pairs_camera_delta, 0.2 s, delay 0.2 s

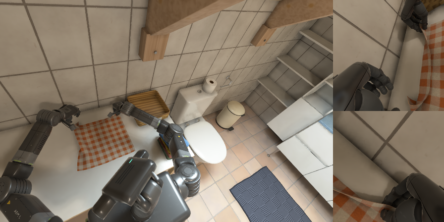R -350 18 1152, -28 54 80, -54 -77 33, 0, tips 15 41 124, 21 54 126, 4 48 125, -13 47 122, -27 49 110. L -546 43 966, -34 43 84, -38 75 -54, 34, tips 15 -23 124, 21 -71 125, 4 -71 125, -13 -72 122, -28 -74 109. Base. Camera 994, 23 -60 -76

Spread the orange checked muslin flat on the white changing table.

R: position x=+0 y=+0 z=+0 thumb thumb_x=+1 thumb_y=+13 thumb_z=-5 index index_x=+0 index_y=-9 index_z=-3 middle middle_x=+0 middle_y=-3 middle_z=-1 ring ring_x=+0 ring_y=+1 ring_z=+0 little little_x=+0 little_y=+0 little_z=+0 | L: position x=+1 y=+4 z=+11 rotation rx=-1.3 ry=+4.9 rz=+16.0 grip=+1 thumb thumb_x=+0 thumb_y=+0 thumb_z=+0 index index_x=+0 index_y=+0 index_z=+0 middle middle_x=+0 middle_y=+1 middle_z=+0 ring ring_x=+0 ring_y=+0 ring_z=+0 little little_x=+0 little_y=+0 little_z=+0
